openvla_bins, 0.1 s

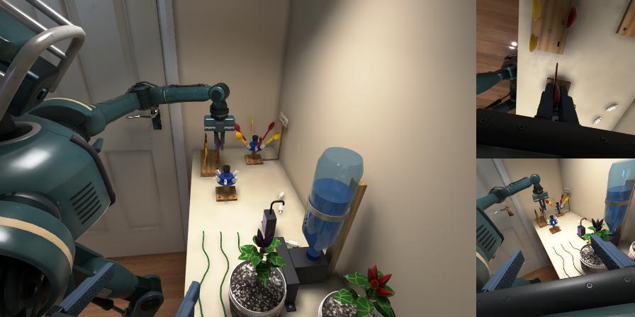R -115 160 308, 20 -28 94, 98 12 -17, 110. L -73 -47 947, -4 88 47, 99 -2 11, 9. Base. Camera 619, 4 -85 -52

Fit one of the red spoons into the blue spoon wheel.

128 128 128 128 128 128 255 130 129 110 138 130 129 16 128 128 128
